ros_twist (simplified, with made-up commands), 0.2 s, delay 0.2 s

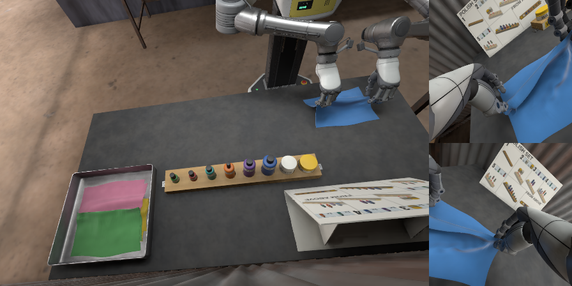R 650 -100 86, 2 0 -100, 100 0 2, 0, tips 17 42 134, 25 56 135, 6 59 136, -11 51 132. L 636 94 56, 2 0 -100, -100 0 -2, 22, tips 15 -32 134, 25 -70 135, 7 -70 135, -11 -70 132. Base. Camera 1161 -485 759, -50 -7 -86, 8 99 -12

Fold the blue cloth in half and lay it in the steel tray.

right_twist: {linear: {x: 0.000, y: 0.000, z: 0.000}, angular: {x: 0.00, y: 0.00, z: 0.00}}
right_gripper: {position: 0.000}
right_thumb: {thumb_x: 0.000, thumb_y: 0.000, thumb_z: 0.000}
right_index: {index_x: 0.000, index_y: 0.000, index_z: 0.000}
right_middle: {middle_x: 0.000, middle_y: 0.000, middle_z: 0.000}
right_ring: {ring_x: 0.000, ring_y: 0.000, ring_z: 0.000}
left_twist: {linear: {x: -0.002, y: 0.001, z: 0.017}, angular: {x: 0.00, y: 0.00, z: 0.00}}
left_gripper: {position: 0.031}
left_thumb: {thumb_x: -0.002, thumb_y: 0.015, thumb_z: 0.000}
left_index: {index_x: 0.000, index_y: -0.008, index_z: 0.000}
left_middle: {middle_x: 0.000, middle_y: -0.011, middle_z: 0.000}
left_ring: {ring_x: 0.000, ring_y: -0.008, ring_z: 0.000}
cmd_vel: {linear: {x: 0.000, y: 0.000}, angular: {z: 0.00}}
